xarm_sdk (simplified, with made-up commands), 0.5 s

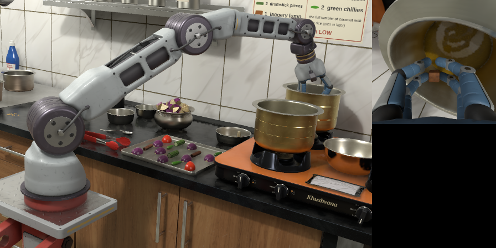R 1029 -449 207, 40 -25 -88, -37 84 -40, 7, tips 18 -12 144, 18 11 143, -18 18 146, -18 -18 146. Camera -476 -845 509, 83 49 -27, 53 -85 6
arm.set_servo_cartesian([1029.4, -449.4, 207.5, -155.5, 14.3, -149.9])
arm.set_gripper_position(46)
arm.move_thumb(18.4, -12.1, 144.5)
arm.move_index(18.4, 10.6, 143.4)
arm.move_middle(-18.4, 17.5, 146.2)
arm.move_ring(-18.4, -18.1, 145.9)

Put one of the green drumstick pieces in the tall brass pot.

arm.set_servo_cartesian([1029.4, -449.1, 206.0, -154.9, 13.0, -147.2])
arm.set_gripper_position(271)
arm.move_thumb(18.4, -28.1, 146.5)
arm.move_index(18.4, 28.9, 146.4)
arm.move_middle(-18.4, 29.4, 146.0)
arm.move_ring(-18.4, -28.1, 145.9)
